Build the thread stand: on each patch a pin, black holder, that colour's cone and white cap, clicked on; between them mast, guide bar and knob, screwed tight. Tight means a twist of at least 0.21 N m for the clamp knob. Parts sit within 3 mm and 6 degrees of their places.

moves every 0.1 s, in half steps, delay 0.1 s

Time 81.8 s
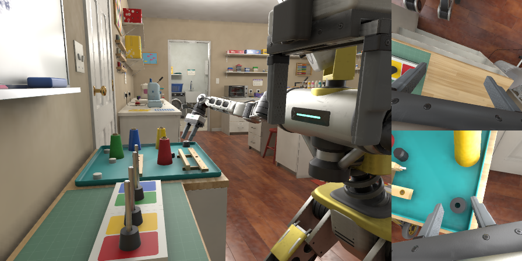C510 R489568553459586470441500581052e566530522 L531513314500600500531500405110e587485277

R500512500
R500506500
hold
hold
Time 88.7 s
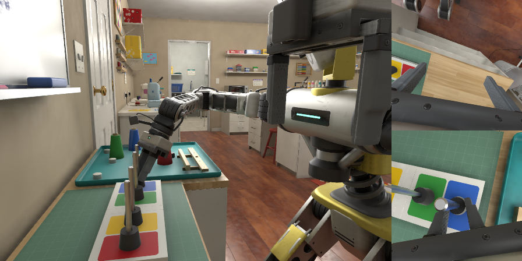C510 R460565414458586469441500581031e508514499 L531513314500600500531500405110e587485277

R500500500500500500521
hold
hold
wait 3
R500482500
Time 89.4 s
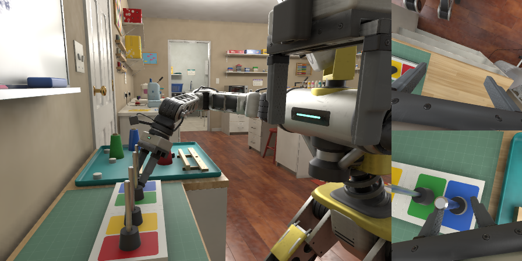C510 R460565414458586469441500581052e508514499 L531513314500600500531500405110e587485277

R500452500
R500422500
R498402500
R502398510502500500508
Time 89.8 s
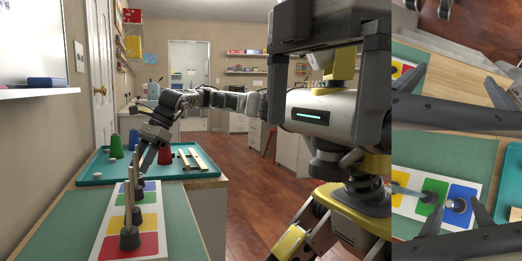C510 R460556414458585469441500581052e509512499 L531513314500600500531500405110e587485277

R505408530502500498500e517468513
R507436560502500496500
R512474591504500494500
R515502607504500494500
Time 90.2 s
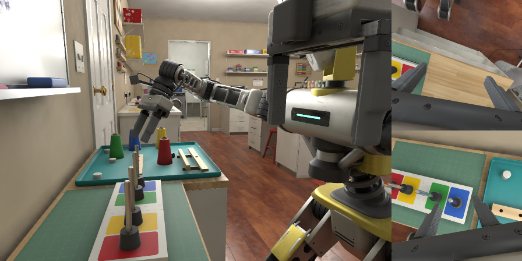C510 R461537421459586471441499581060e512506502 L531513314500600500531500405110e587485277

R515514609504500494500
R515518609504500492500
R515520611506500492500
R515518611506500492500
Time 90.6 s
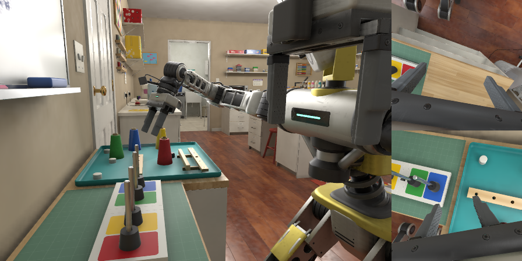C510 R464539445463589473441500580060e527512513 L531513314500600500531500405110e587485277

R513516609504502494500
R515516609504502494500
R515518609506500492500
R513520595
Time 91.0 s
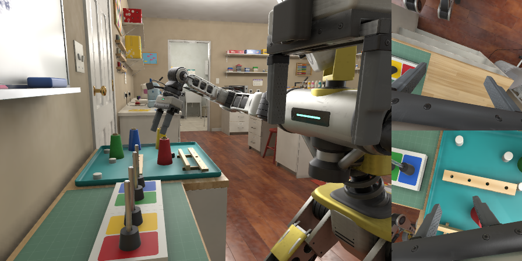C510 R467542469467592476441500581060e541518520 L531513314500600500531500405110e587485277

R509522569504500496500
R504518538
R501510514
hold
